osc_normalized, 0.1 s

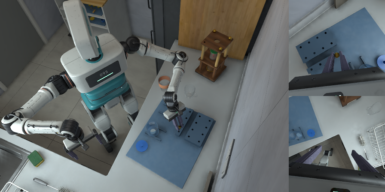R 429 -272 1095, 0 0 -100, 0 -100 0, 128. L 517 247 862, 34 2 -94, 5 -100 0, 21. Base. Camera 981 -167 2198, -49 23 -84, 55 83 -10

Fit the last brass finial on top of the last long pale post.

[0.000, 0.000, 0.000, 0.000, 0.000, 0.000, -1.00, -0.044, 0.066, 0.048, 0.000, 0.000, 0.039, 1.00, 0.000, 0.000, 0.000]
